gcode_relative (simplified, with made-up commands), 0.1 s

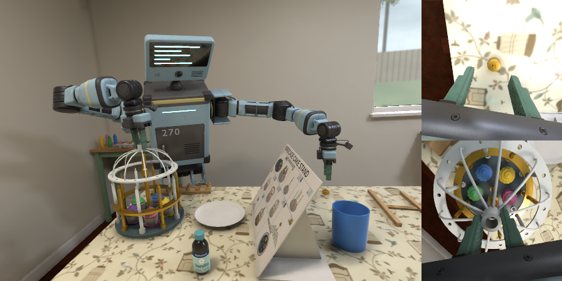R 453 -174 307, -6 6 -100, 68 73 1, 27. L 481 619 91, 0 1 -100, 85 -52 -1, 52. Base. Camera 1323 -71 470, -96 19 -19, 20 98 -6

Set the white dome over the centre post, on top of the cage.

T1 G91 G1 X0.1 Y0.3 Z-2.7 A0.0 B0.0 C0.0 S0.5
